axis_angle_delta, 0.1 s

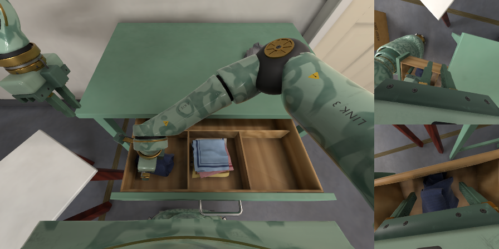R 353 140 681, -1 26 -97, 100 0 -1, 106. L 438 306 880, -14 -7 -99, 99 0 -14, 21. Base. Head 0 60. Camera 212 0 1186, 50 0 -87, 0 -100 0

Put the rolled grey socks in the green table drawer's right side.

right position: 0.0 -0.3 1.1
left position: 0.0 0.0 0.0; rotation: -0.63 0.03 -0.78 0.1
base: 0.0 0.0 0.0
